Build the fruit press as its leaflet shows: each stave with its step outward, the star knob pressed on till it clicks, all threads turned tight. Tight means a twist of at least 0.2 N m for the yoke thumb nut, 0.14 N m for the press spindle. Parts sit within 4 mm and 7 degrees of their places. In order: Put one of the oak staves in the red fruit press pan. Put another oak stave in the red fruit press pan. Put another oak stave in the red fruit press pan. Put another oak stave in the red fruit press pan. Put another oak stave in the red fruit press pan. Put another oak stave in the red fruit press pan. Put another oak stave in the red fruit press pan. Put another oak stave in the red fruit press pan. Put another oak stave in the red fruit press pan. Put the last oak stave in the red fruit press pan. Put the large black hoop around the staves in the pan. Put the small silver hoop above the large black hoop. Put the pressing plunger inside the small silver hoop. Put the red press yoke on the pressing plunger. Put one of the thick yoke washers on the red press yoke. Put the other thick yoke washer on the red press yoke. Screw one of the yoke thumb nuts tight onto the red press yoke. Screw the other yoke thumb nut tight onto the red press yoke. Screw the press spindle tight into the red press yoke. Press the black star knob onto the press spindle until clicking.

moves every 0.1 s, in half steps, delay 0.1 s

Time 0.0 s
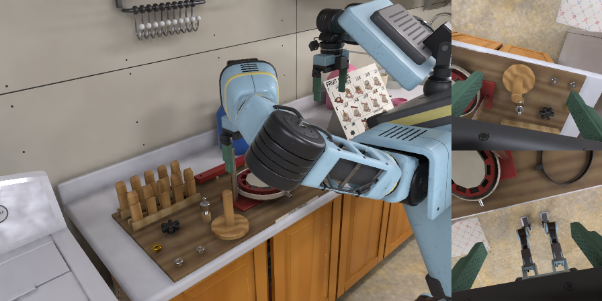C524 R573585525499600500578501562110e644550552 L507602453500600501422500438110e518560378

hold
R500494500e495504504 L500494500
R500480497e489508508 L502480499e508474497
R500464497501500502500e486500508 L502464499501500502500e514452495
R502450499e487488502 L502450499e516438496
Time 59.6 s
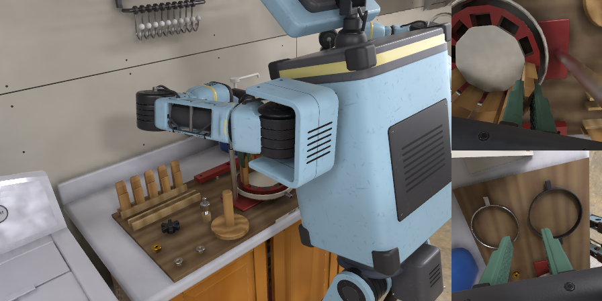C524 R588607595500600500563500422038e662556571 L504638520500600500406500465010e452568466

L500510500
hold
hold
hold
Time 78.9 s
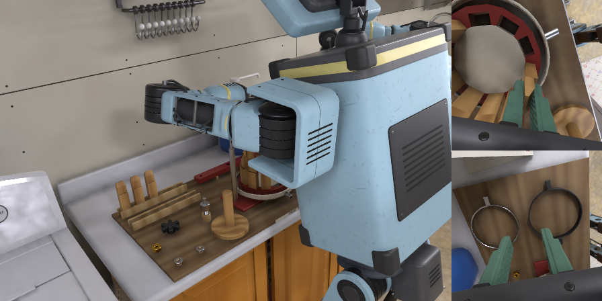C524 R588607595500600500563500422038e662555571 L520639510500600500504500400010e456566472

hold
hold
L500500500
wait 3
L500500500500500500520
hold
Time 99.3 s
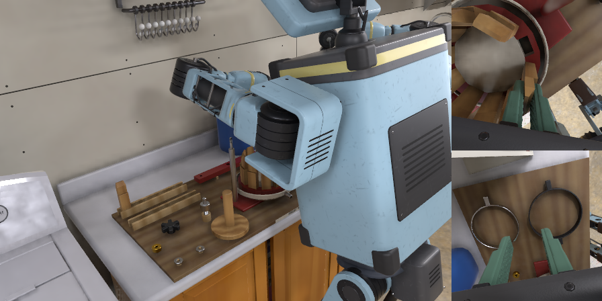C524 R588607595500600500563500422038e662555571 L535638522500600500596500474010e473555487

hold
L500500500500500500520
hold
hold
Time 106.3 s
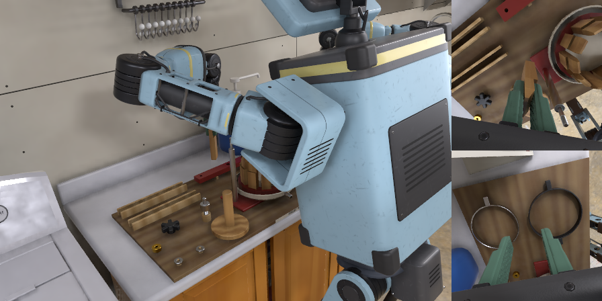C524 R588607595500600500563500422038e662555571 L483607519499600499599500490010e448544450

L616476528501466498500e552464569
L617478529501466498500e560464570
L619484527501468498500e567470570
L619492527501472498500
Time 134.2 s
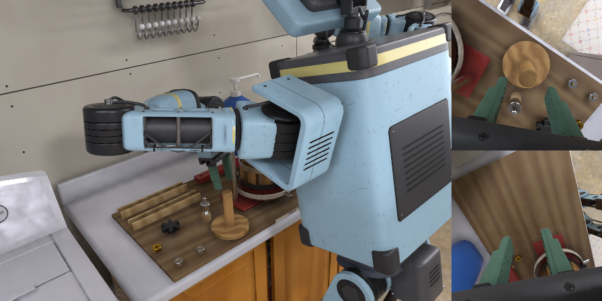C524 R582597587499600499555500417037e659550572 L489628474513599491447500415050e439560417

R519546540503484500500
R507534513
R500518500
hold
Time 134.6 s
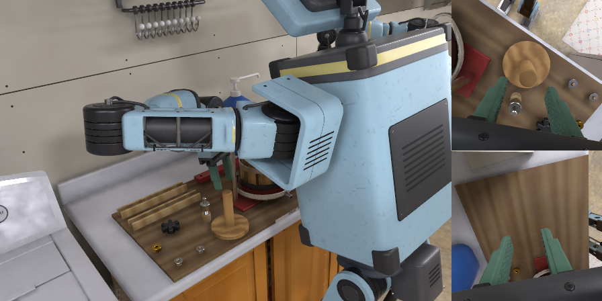C524 R586605594500600500563500423037e660554572 L489628474513599491448500415050e439560417

R499500502500500500500
hold
hold
L500520497502498501492
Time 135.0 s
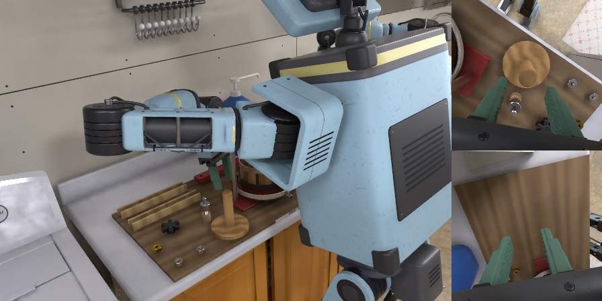C524 R586605594500600500563500423037e660554572 L489628474513599491448500415050e439560417

L502540494
L506552492
L507552495e498520509
L505548497e498516509
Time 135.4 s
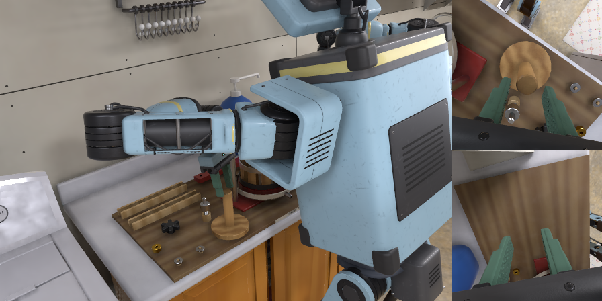C524 R586605594500600500563500423037e660553572 L490637473513599492448500414042e439564418

L504538498501500498500e499514507
L504522498
hold
hold
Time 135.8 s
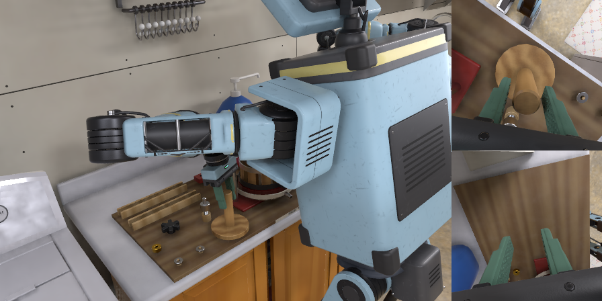C524 R586605594500600500563500423037e660554572 L490644473514599492448500414042e439566419

L500500500500500500460
L500500500500500500460
L500500500500500500460
hold
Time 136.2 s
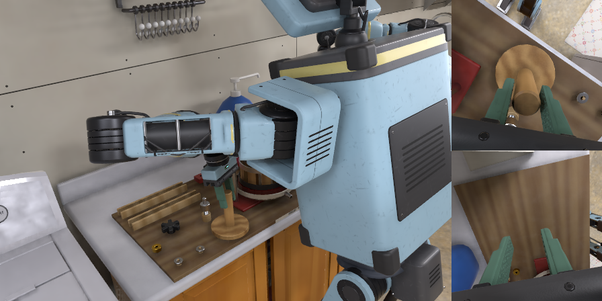C524 R586605594500600500563500423037e660554572 L491643473514599493448501414028e439566419

hold
hold
L500486500
L502468501
L508444506500498500500
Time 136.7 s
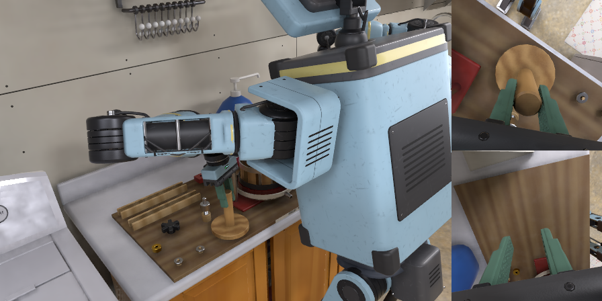C524 R586605594500600500563500423037e660554572 L491643473514599492448501414028e439566418

L519428512500494500500
L533422523500490500500
L545422530498488499500e506452551
Re498492499 L550422534498486499500e513448561
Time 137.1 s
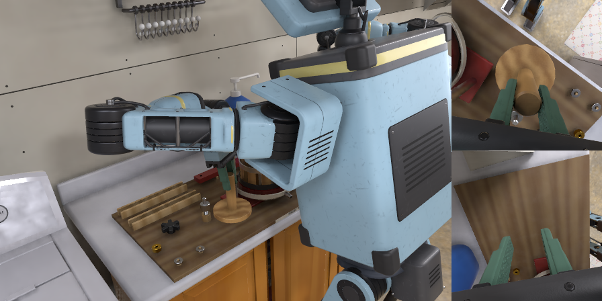C524 R586605594500600500563500423037e660554572 L494628475514599493452501412028e439560421

L551424538500486500500e516448561
L552428544500484500500e520448565
L553436549500484500500e525448568
L555442556501484498500
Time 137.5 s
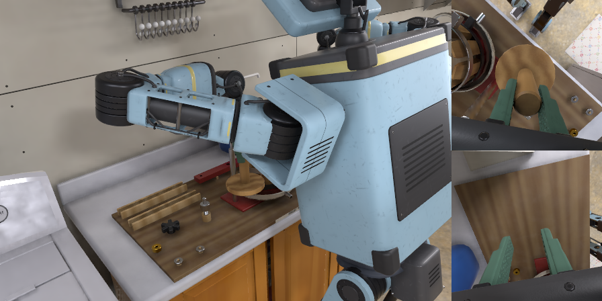C524 R586605594500600500563500423037e660552571 L507610485514599494463500407028e444545439

L554448563501484498500
L548458571501482498500
L539470577500484500500
L524484580500486500500e534484560
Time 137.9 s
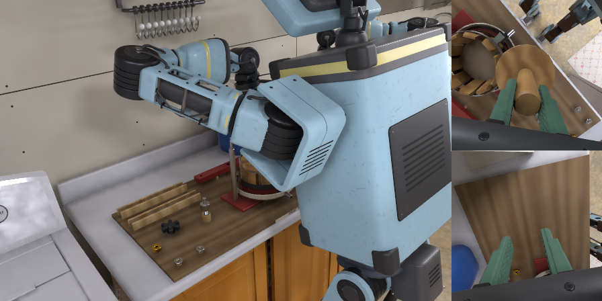C524 R586605594500600500563500423037e660552571 L516601497515599496474500403028e449540451

L511494580501488498500e532492550
L504500579503488500500
L501504577502488501500
L501516567500490500500
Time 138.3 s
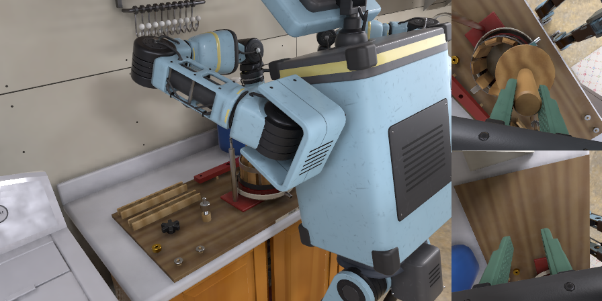C524 R586605594500600500563500423037e660552571 L520599517516599498485500401028e458538465

L501522554500494500500
L499522530502496501500
L500518510
L498512499
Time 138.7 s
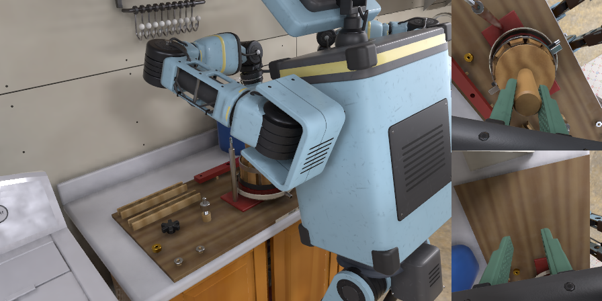C524 R586605594500600500563500423037e660552571 L520603526515599498489500401028e460541470

hold
hold
hold
L500506500
L500514500
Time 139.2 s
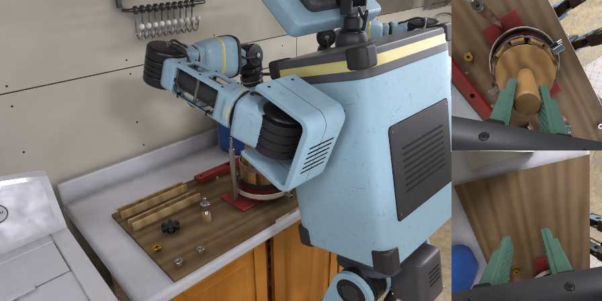C524 R586605594500600500563500423037e660552571 L520605526515599499489500401028e460542470

L502518501
L502516501
L500514500
L500512500
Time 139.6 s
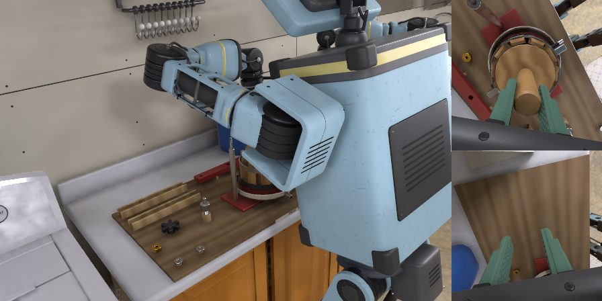C524 R586605594500600500563500423037e660552571 L520608526515599499489500401028e460544471

hold
hold
hold
L500510500
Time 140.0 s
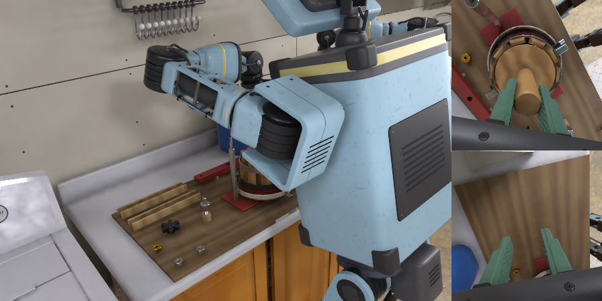C524 R586605594500600500563500423037e660552571 L520610526515599499489500401028e460544471

L500522500
L500538500
L500546500e499518507
L501552498e499520507
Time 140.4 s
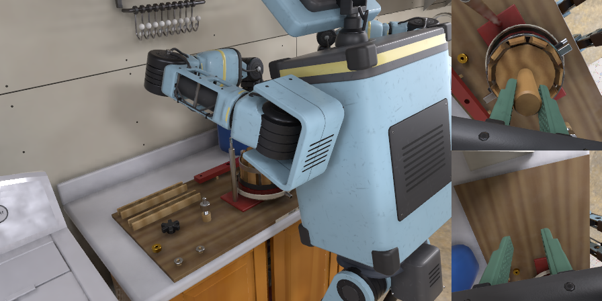C524 R586605594500600500563500423037e660553571 L520617526515599498489500401028e460548473

L500550500e499524507
L500550500e499526507
L500550500e499526507
L500540500e499520507
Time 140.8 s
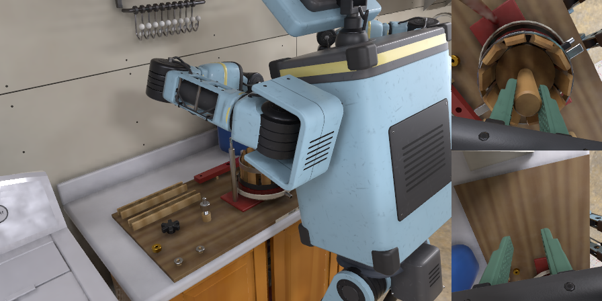C524 R586605594500600500563500423037e660552571 L520627526515599499489500401028e460552474

L500526500e499514504
L500516500e499508502
L500508500e500504500
L500508500e500504500
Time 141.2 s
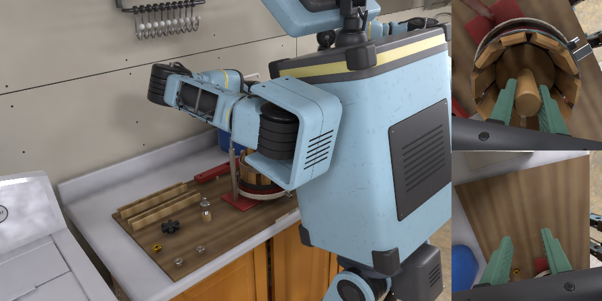C524 R586605594500600500563500423037e660553571 L520632526515599498489500401028e460555475

Le498504499
hold
hold
L500500500500500500500
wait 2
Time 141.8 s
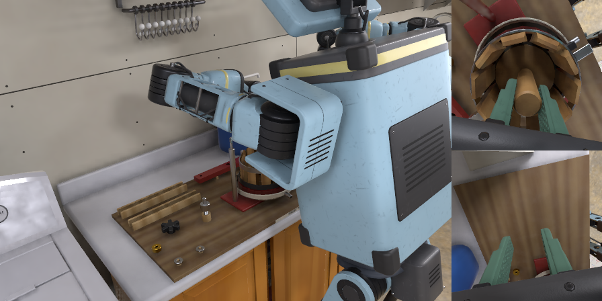C524 R586605594500600500563500423037e660553571 L520632526515599498490499401028e460555475

hold
L500500500500500500518
hold
hold
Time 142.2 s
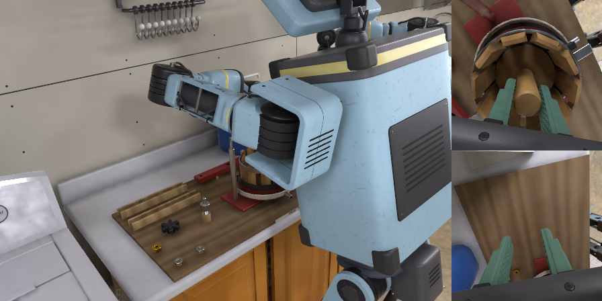C524 R586605594500600500563500423037e660553571 L520632526515599498490499401044e460555475

hold
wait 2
L500486500501498498500
L497468500502494501515
L487440510502484504500
